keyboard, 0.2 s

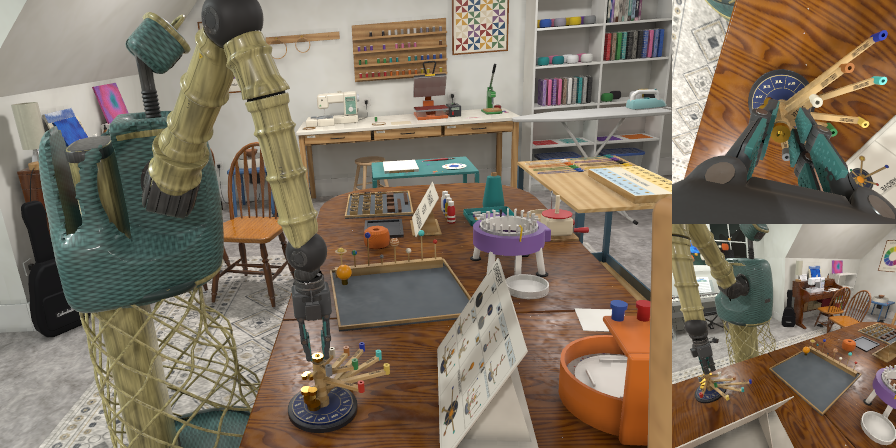R -93 645 1064, 0 100 0, 99 0 11, 25. Base. Camera 1560, -2 32 95, 100 8 0

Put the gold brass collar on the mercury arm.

> f5 s1 x25
